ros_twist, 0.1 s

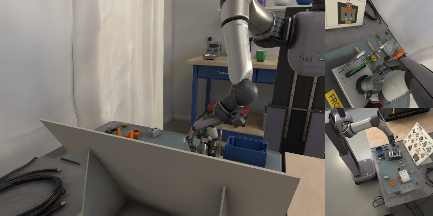R 497 -275 821, 1 0 -100, 11 -99 0, 38, tips 12 13 105, 21 63 106, 6 64 105, -8 35 48. Base. Camera 1098 -103 1146, -85 -43 -31, -45 89 0

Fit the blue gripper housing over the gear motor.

twist: {linear: {x: 0.000, y: 0.000, z: 0.000}, angular: {x: 0.00, y: 0.00, z: 0.00}}
gripper: {position: 0.040}
thumb: {thumb_x: 0.000, thumb_y: 0.000, thumb_z: 0.000}
index: {index_x: 0.000, index_y: 0.000, index_z: 0.000}
middle: {middle_x: 0.000, middle_y: 0.000, middle_z: 0.000}
ring: {ring_x: 0.000, ring_y: -0.005, ring_z: 0.014}
cmd_vel: {linear: {x: 0.000, y: 0.000}, angular: {z: 0.00}}
